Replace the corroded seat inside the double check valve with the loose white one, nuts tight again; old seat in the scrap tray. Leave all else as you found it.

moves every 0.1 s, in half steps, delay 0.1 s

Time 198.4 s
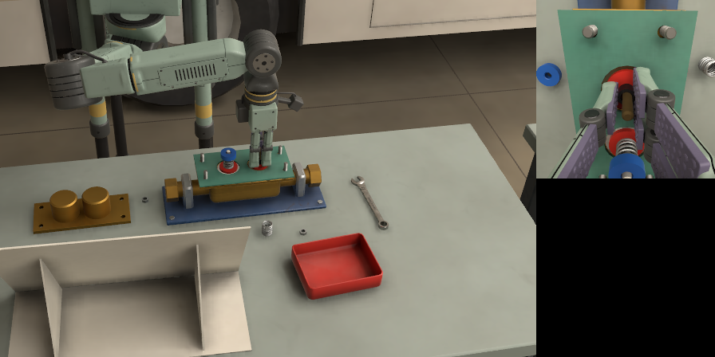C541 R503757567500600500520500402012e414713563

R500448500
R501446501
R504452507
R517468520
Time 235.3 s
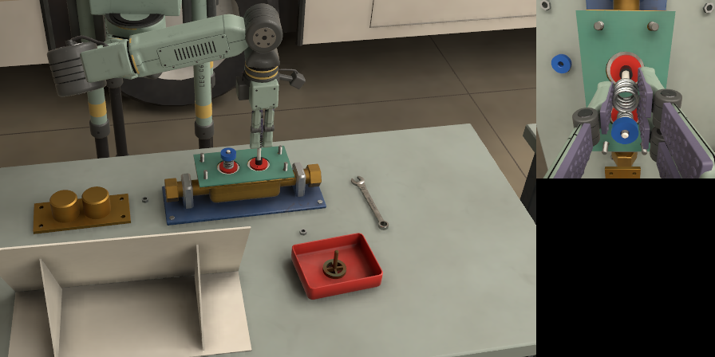C541 R504747566500600500520500402020e416708565

R501540499
R500532500
R499520501
R500514500
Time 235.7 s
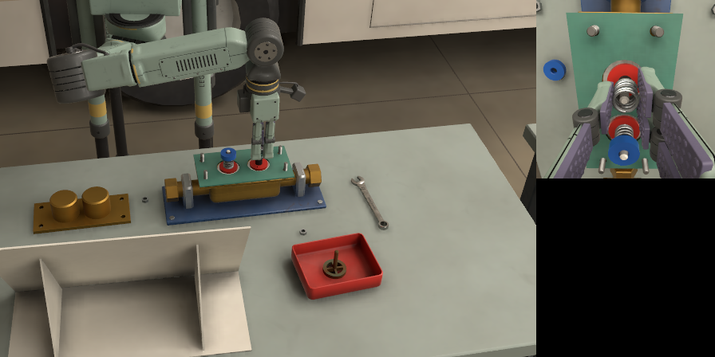C541 R504753566500600500520500402020e415711564

R500512500
R500508500
hold
hold
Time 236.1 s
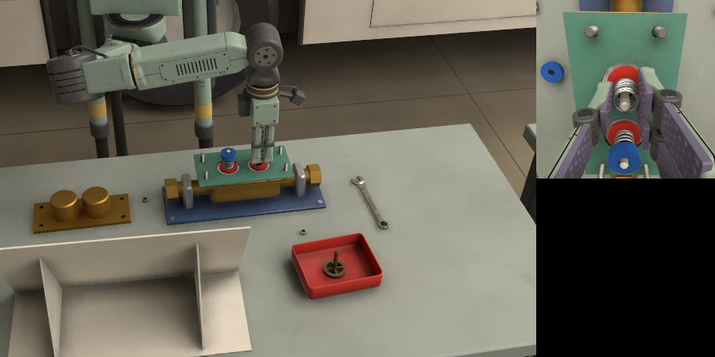C541 R504755566500600500520500402020e415712563

R500506500
R500512500
R500512500
R500506500500500500513
hold
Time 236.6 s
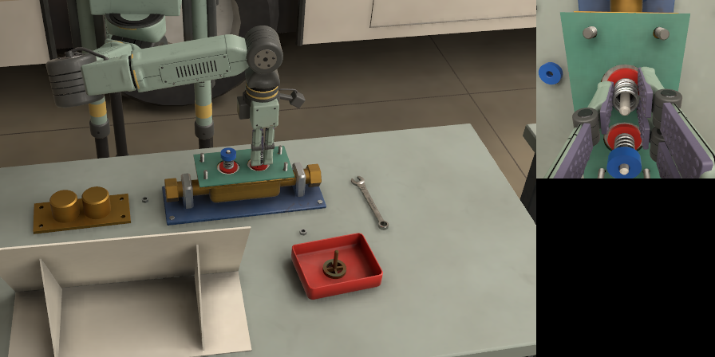C541 R504757566500600500520500402020e415713563

hold
hold
hold
hold
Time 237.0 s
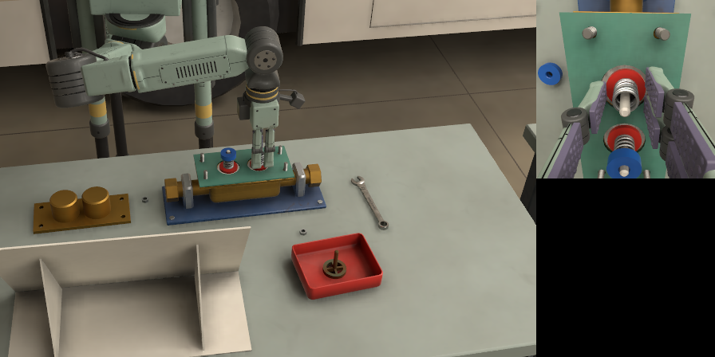C541 R504757566500600500520500402033e415713563

R500486500
R500472500
R500458500
R500452503
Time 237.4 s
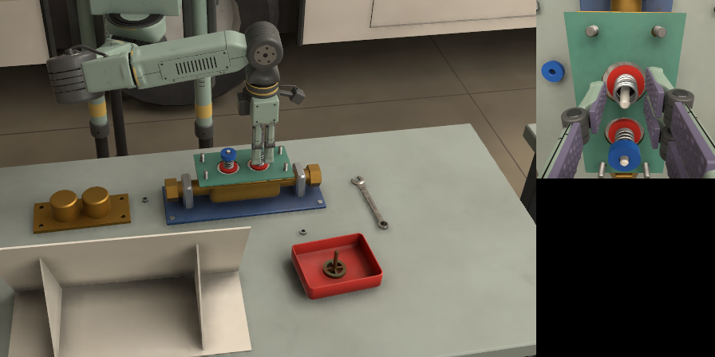C541 R504752566500600500520500402033e416711564

R496460513
R491470527500500500503
R480486550
R473498568500500500506
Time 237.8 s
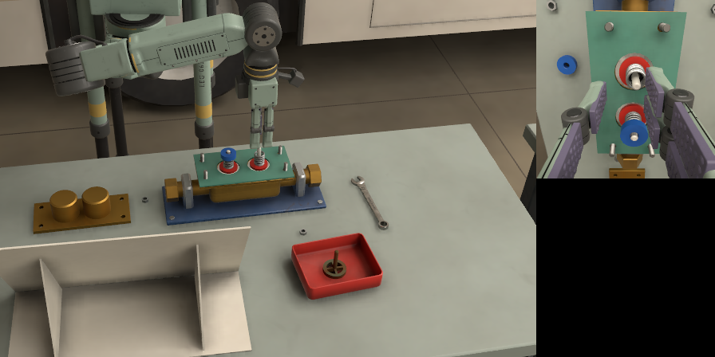C541 R502745572500600500520500402036e414707566

R470520577
R471542573500500500503
R474566564
R480582553
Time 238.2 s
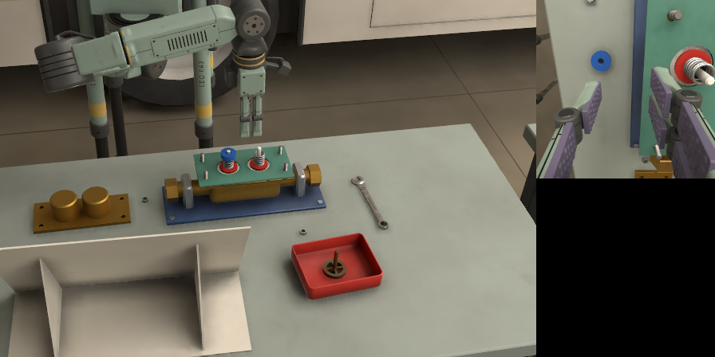C541 R496753587500600499520499402042e409708567

R486594537
R490596524e497540483
R493586513
R497564506
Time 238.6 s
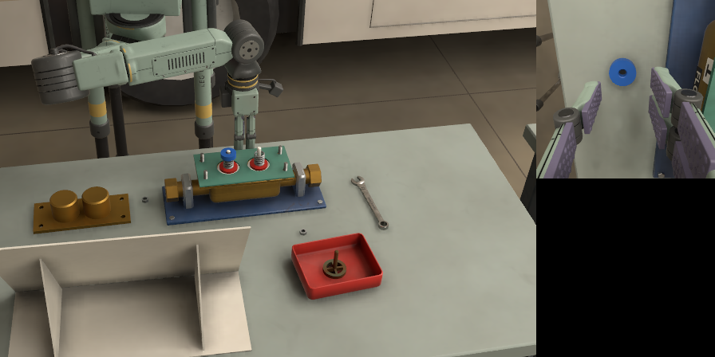C541 R494772592500600500520500402042e408715564

R500538503
R501518501
hold
R499500499
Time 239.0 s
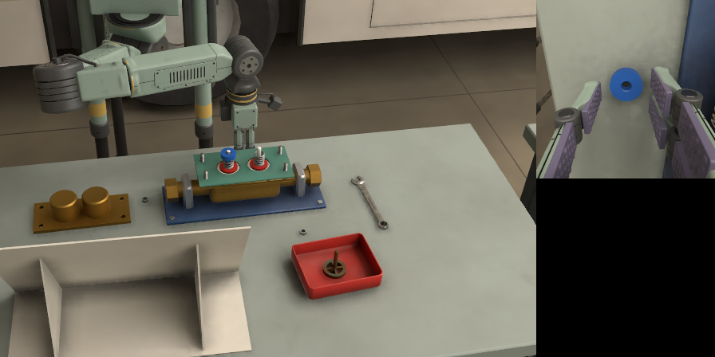C541 R494778593500600500520500402042e408717563

hold
hold
R500510500
R500522500
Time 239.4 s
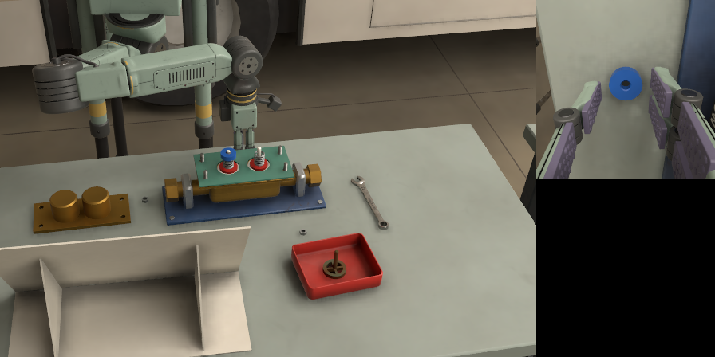C541 R493778593500600500520500402042e408717563

R499526501
R500520500
R500512500
hold
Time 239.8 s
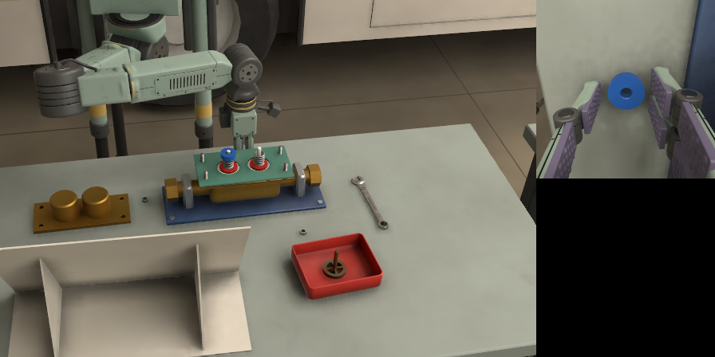C541 R493782593500600500520500402042e408719563

hold
R499500499500500500480
hold
R500500500
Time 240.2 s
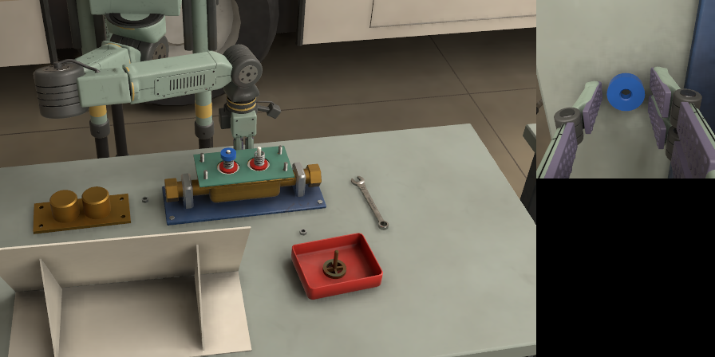C541 R493783593500600500520500402035e408719563

hold
hold
hold
hold
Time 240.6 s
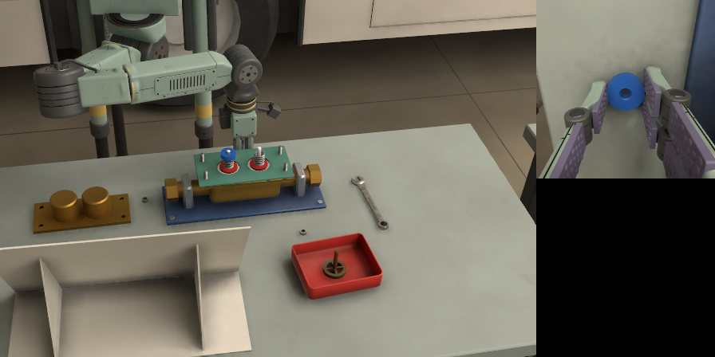C541 R493782593500600500520500402030e408719563

hold
R500476500
R500450497
R501422493
R505406486
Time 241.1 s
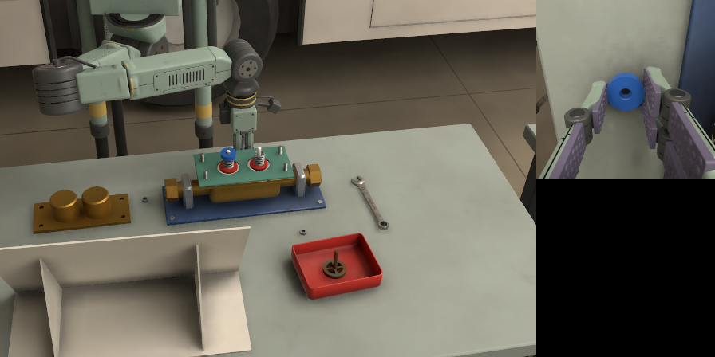C541 R493776592501600500520500402030e407715564

R510398476
R515402464
R522408446
R527422432
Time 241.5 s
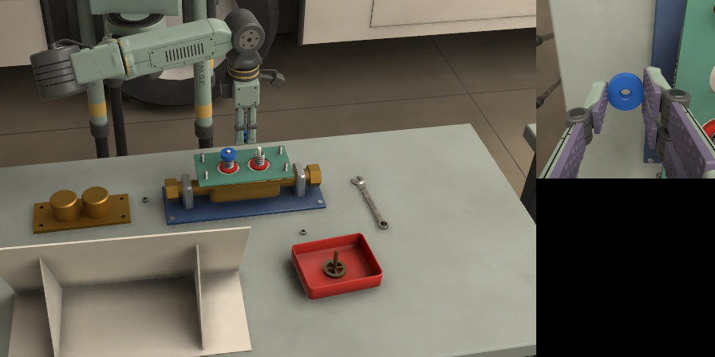C541 R496755586501600500520500402030e409708567

R530446423
R530468418
R524494435
R518510456
